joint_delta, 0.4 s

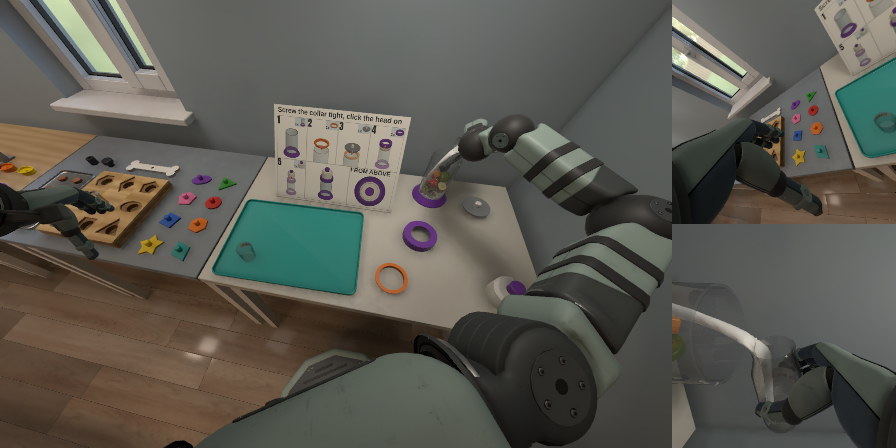R joints 113 79 73 94 53 57 -88, 519 -611 218, 3 -73 -69, 90 -28 34, 49, tips 14 8 104, 17 69 105, 3 70 105, -10 68 102. L joints 161 54 47 118 69 -11 -31, 462 278 300, 0 -1 -100, -100 0 0, 81, tips 13 10 103, 18 -89 104, 3 -89 105, -11 -90 102. Torso joints 669. Base. Head -20 54. Camera 122 -26 612, 55 -20 -81, -34 -94 0

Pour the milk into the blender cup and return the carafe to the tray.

R499486481515489554471485t501525496i500487498m500492499r500497500
